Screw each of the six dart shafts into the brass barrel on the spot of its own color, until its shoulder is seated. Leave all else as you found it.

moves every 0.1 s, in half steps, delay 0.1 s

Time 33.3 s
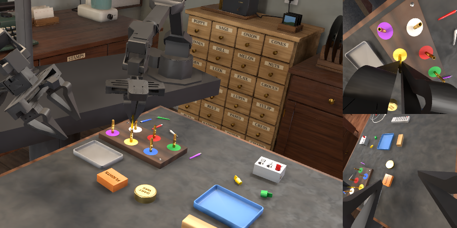C524 R459597443563577501481517403066 L483626514503600499600497508004

L501470496498642498500
L501470494498642498500
L501468494498642498500
L501468494498642498500
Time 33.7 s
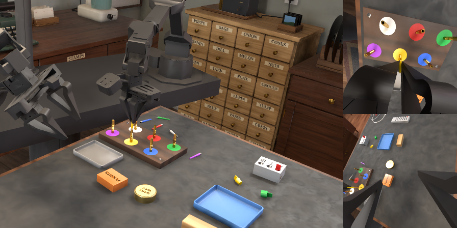C524 R459597443563577501481517403066 L483626514503600499571497430004

L501470494498640498500
L501468494498640498500
L501468494498642498500
L501470494498642498500
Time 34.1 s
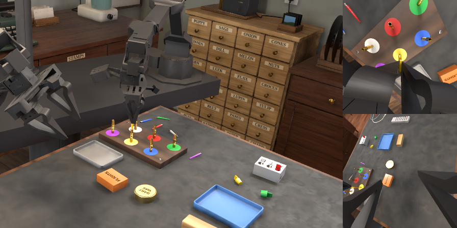C524 R459597443563577501481517403066 L483626514503600499495499400004

L501470492498642498500
L501470492498642498500
L501470492498642498500
L501470492498642500500
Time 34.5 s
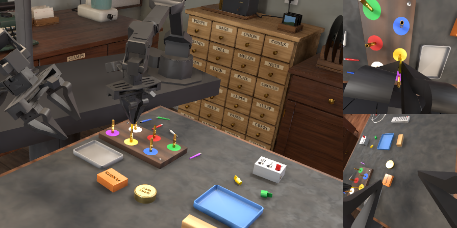C524 R459597443563577501481517403066 L483626514503600499421502439004

L501470492498634500500
L501470492496594499500
L499470492494540501510
L499470492491466503509
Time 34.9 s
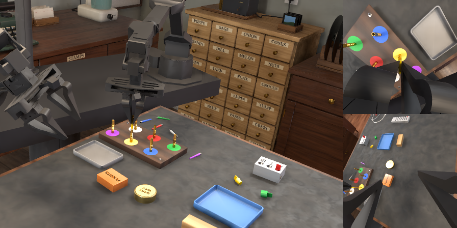C524 R459597443563577501481517403066 L483626514503600500400503505005

L499470492491410503500
L499470492489372504500
L499470492489362504500
L499470492489360504500
